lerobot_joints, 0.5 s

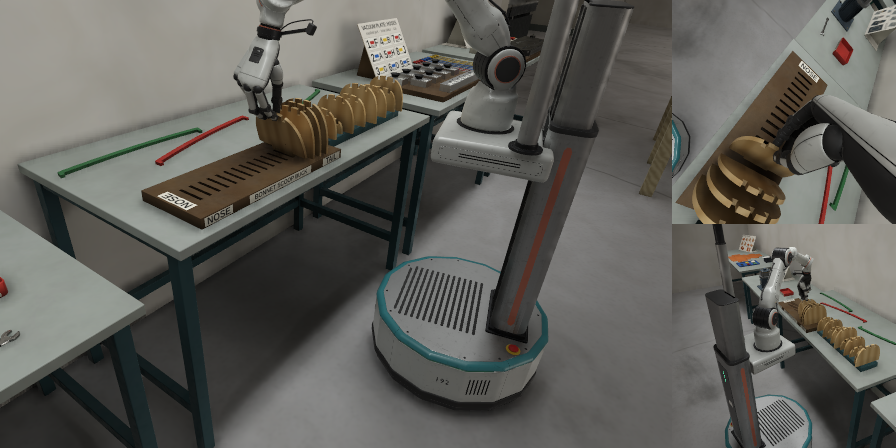R joints -27 35 77 -154 -66 144, 625 306 978, -3 -42 -91, 24 88 -41, 2, tips 21 55 177, 34 79 178, 9 79 177, -14 61 79, -31 59 72. Torso joints 537. Base. Camera 26 1444 1381, 28 -81 -51, -93 -36 6
{"j1.pos": -27.4, "j2.pos": 35.2, "j3.pos": 77.2, "j4.pos": -153.7, "j5.pos": -66.2, "j6.pos": 144.2, "grip.pos": 2, "thumb_x.pos": 21.2, "thumb_y.pos": 55.0, "thumb_z.pos": 176.9, "index_x.pos": 33.7, "index_y.pos": 78.7, "index_z.pos": 177.9, "middle_x.pos": 9.1, "middle_y.pos": 78.9, "middle_z.pos": 177.4, "ring_x.pos": -14.1, "ring_y.pos": 60.9, "ring_z.pos": 79.2, "little_x.pos": -31.2, "little_y.pos": 59.4, "little_z.pos": 72.0, "t1.pos": 537.0, "forward.pos": 0.0, "left.pos": 0.0, "turn_left.pos": 0.0}

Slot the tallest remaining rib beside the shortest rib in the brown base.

{"j1.pos": -24.7, "j2.pos": 30.8, "j3.pos": 84.2, "j4.pos": -148.3, "j5.pos": -59.2, "j6.pos": 134.9, "grip.pos": 0, "thumb_x.pos": 22.4, "thumb_y.pos": 69.4, "thumb_z.pos": 172.5, "index_x.pos": 31.9, "index_y.pos": 71.4, "index_z.pos": 175.0, "middle_x.pos": 8.4, "middle_y.pos": 71.2, "middle_z.pos": 173.7, "ring_x.pos": -14.4, "ring_y.pos": 60.6, "ring_z.pos": 79.7, "little_x.pos": -30.7, "little_y.pos": 59.3, "little_z.pos": 72.1, "t1.pos": 537.1, "forward.pos": -0.1, "left.pos": 0.0, "turn_left.pos": 0.0}
